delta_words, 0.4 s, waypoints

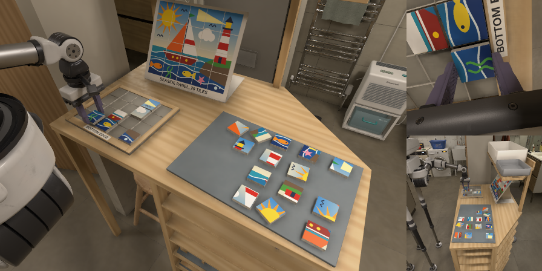R -355 505 622, 1 100 1, -53 1 -85, 47. Base. Camera 539, 0 69 72, 100 1 0

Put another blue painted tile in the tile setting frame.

R down 10 tipaway 0 open 15 B500500500
